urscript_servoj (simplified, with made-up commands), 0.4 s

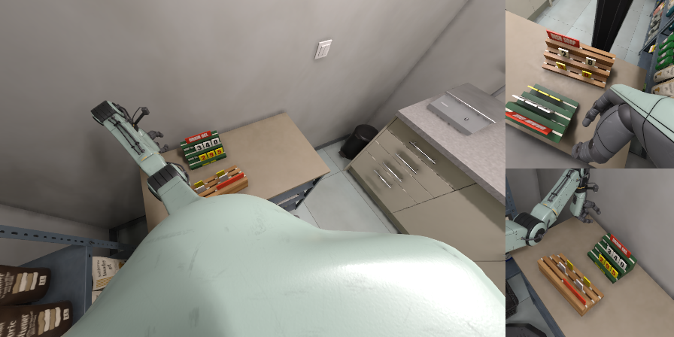R joints -28 50 57 -11 -113 -152, 712 239 224, 59 -21 -78, -80 -7 -59, 24, tips 24 12 149, 27 67 150, 7 43 87, -12 40 81. Torso joints 786. Camera 93 -20 889, 46 -15 -87, -31 -95 0
servoj([-0.4849, 0.8719, 0.9949, -0.1945, -1.9655, -2.6519])
rq_move(202)
set_thumb([0.024, 0.012, 0.149])
set_index([0.027, 0.067, 0.150])
set_middle([0.007, 0.043, 0.087])
set_ring([-0.012, 0.040, 0.081])
set_torso([0.786])

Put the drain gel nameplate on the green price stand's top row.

halt
